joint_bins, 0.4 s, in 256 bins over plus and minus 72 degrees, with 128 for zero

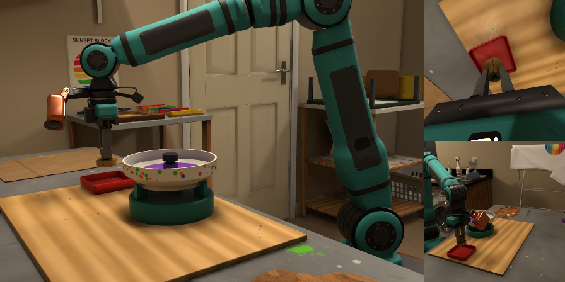R joints 53 10 99 0 71 -21, 471 -547 102, 0 0 -100, 54 84 0, 23. Camera 1222 253 316, -83 -54 -18, -54 84 -2

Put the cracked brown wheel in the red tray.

128 128 129 128 127 128 41
